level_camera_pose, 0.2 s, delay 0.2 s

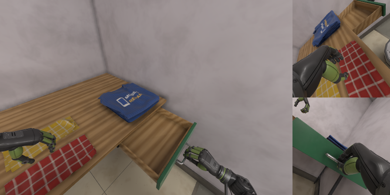R 210 582 287, -65 53 55, -41 -85 33, 3, tips 15 39 124, 21 57 126, 4 58 125, -13 58 122, -28 52 109. L -387 413 210, -1 100 0, -67 -1 -75, 44, tips 15 -18 124, 21 -76 125, 4 -77 125, -12 -77 121, -28 -79 109. Base. Head 0 36. Camera 1295, 0 59 81, 100 0 0
R553646322435553555459415533003t500500500i500500500m500500500r500500500l500500500 L403603303499600500433499425044t500500500i500500500m500500500r500500500l500500500 B500500500 E500500

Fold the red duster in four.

R556645319435553555459415533000t506537478i498474488m501489494r501492497 L403603302499600500433499425044 E500501
